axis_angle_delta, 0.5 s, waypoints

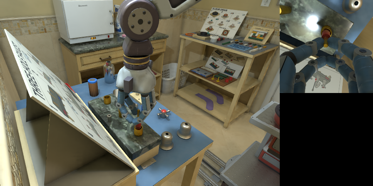R 829 -269 159, -1 0 -100, -50 86 0, 3, tips 18 -10 147, 18 9 147, -18 6 146, -18 -6 146. Base. Camera 1054 41 467, -52 -68 -52, -81 59 3

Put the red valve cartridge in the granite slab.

position: -0.1 0.0 -2.4; gripper: 0.0; thumb: 0.0 0.9 -0.4; index: 0.0 -1.4 -0.6; middle: 0.0 -1.1 -0.5; ring: 0.0 1.1 -0.5
base: 0.0 0.0 0.0
